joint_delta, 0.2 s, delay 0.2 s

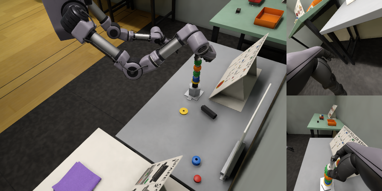R joints 41 27 84 53 -94 5, 616 -352 998, -13 40 -91, 98 19 -6, 11, tips 17 26 125, 21 59 126, 5 44 67, -12 41 60, -27 39 54. L joints 24 -10 52 -15 -40 10, 612 171 668, 0 0 -100, -100 0 0, 96, tips 15 12 123, 26 -105 124, 5 -106 125, -16 -106 122, -40 -102 103. Torso joints 429. Base. Camera 194 -1187 1705, 8 68 -73, 97 -21 -8

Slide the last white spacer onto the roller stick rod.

R498500500500502499501t500499500i500501500m500500500r500501500l500500500 L499500501500500500500 B500500500
